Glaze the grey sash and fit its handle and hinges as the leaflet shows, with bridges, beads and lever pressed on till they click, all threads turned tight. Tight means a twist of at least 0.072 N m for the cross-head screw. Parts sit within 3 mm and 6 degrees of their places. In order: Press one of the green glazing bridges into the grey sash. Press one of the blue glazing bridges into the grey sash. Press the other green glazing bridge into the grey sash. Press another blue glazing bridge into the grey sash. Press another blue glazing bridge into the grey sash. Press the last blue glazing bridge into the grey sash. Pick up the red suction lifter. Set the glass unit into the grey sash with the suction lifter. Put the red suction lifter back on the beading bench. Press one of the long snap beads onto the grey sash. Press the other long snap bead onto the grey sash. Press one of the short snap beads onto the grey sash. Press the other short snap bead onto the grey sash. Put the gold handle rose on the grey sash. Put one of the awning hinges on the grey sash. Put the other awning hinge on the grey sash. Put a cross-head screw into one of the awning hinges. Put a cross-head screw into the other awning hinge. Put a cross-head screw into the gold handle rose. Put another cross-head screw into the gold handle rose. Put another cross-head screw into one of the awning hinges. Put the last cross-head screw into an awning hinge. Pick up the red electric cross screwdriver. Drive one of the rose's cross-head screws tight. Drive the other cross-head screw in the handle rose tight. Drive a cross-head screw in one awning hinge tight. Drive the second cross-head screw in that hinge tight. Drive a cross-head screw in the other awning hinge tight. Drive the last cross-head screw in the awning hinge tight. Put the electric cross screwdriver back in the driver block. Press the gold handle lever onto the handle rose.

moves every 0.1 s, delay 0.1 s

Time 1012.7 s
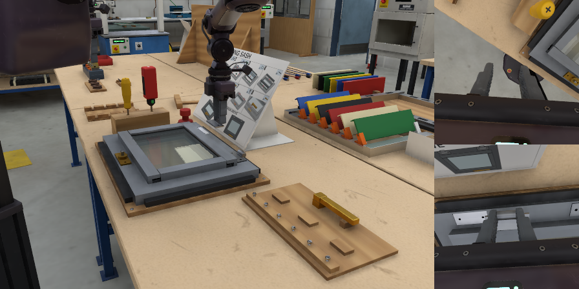C522 R499593525500600499542500409027e511497458 L399551546500600500581501442040e327465542

R482506527501499500500
R490510514
R496509505
R499504500
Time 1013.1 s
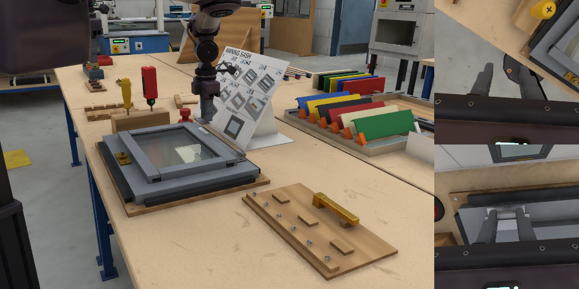C522 R490597539500600500543500410027e500500470 L398551546500600500581500442040e327465542

hold
R500499498
hold
R500502499501500498500
